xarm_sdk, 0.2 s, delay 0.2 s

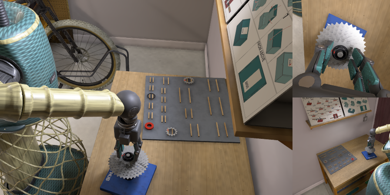R 613 -339 171, 0 0 -100, 100 -8 0, 48. Camera 766 -997 1044, -10 73 -67, 99 15 1
arm.set_servo_cartesian([612.8, -339.2, 171.4, -180.0, 0.0, 85.2])
arm.set_gripper_position(362)

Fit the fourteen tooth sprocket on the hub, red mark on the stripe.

arm.set_servo_cartesian([634.8, -268.6, 187.0, -180.0, 0.0, 86.1])
